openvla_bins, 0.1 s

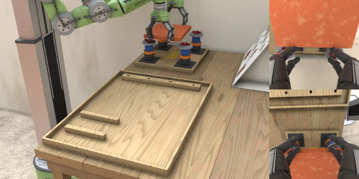R 129 -261 1673, 5 88 47, -91 -15 39, 84, tips 18 -50 147, 18 50 146, -18 50 146, -18 -51 147. L 230 -377 1866, 5 89 46, -91 -15 38, 85, tips 18 50 147, 18 -50 147, -18 -50 147, -18 50 147. Base. Camera 1515, -5 -89 -46

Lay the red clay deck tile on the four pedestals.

128 128 128 128 128 128 172 128 128 128 128 128 128 128 128 128 128 128 128 128 128 128 128 128 128 176 128 128 128 128 128 128 128 128 128 128 128 128 128 128 128
